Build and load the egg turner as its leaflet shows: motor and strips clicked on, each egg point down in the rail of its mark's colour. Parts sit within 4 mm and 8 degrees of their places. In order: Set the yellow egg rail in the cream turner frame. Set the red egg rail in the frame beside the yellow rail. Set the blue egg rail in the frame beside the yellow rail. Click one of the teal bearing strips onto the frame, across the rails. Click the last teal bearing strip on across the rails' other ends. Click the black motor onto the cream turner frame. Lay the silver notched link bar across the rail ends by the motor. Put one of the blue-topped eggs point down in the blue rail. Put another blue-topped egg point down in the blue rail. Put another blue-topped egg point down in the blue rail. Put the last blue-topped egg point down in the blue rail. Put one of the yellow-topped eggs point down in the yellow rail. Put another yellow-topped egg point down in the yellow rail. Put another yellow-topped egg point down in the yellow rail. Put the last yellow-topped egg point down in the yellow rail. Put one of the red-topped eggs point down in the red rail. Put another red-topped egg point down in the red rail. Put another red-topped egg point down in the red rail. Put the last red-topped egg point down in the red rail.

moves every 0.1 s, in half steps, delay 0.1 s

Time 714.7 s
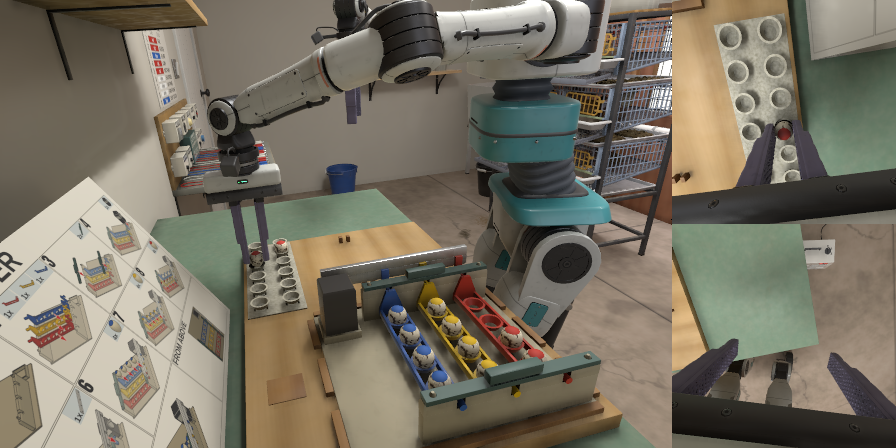C523 R509541523500600500513500599128e543490588 L456584418500600500402500478025e523497391

L556438467
L575448454
L586462450
L589474446
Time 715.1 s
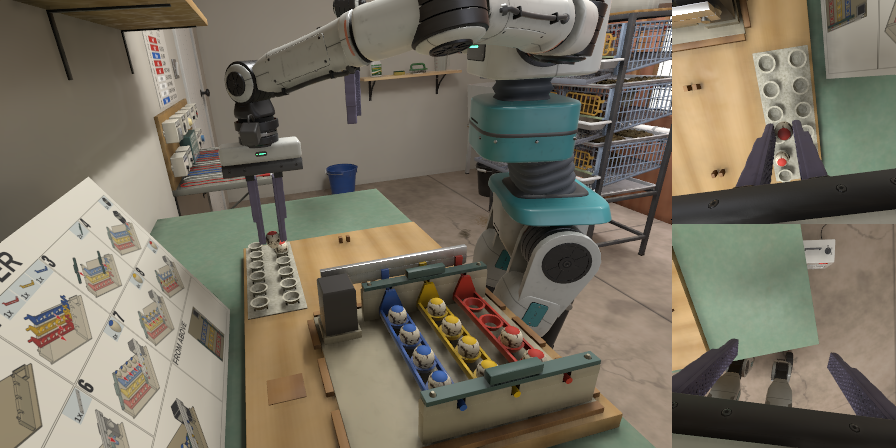C523 R509541523500600500513500599128e543490588 L471573409499600500402499478025e536490374

L591480447
L593482446
L594482444
L591482445
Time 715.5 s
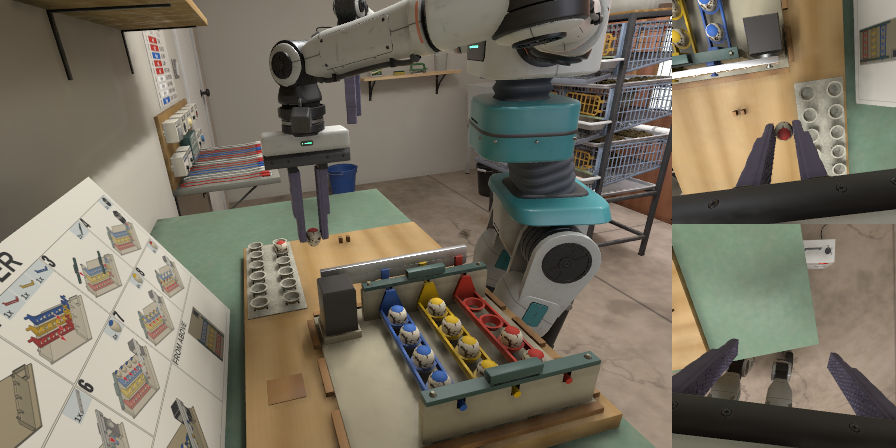C523 R509541523500600500513500599128e543490588 L493568396499600500402499478025e555491359

L591482445
L591482445
L593484446
L592482443
